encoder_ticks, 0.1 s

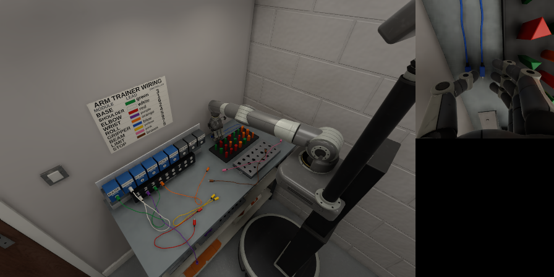R joints -10 90 -48 41 -103 -76 9, 792 -72 42, -1 0 -100, -98 19 1, 25, tips 0 -25 176, 30 23 178, 0 23 178, -30 23 178. Torso joints 965. Base. Camera -53 759 1084, 56 -49 -67, -68 -74 -2
1935,3077,1501,2509,879,1185,2155,25,0,-25,176,30,23,178,0,23,178,-30,23,178,965,0,0,2048

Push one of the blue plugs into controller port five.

1942,3094,1501,2492,880,1193,2158,25,0,-25,176,30,23,178,0,23,178,-30,23,178,965,0,0,2048
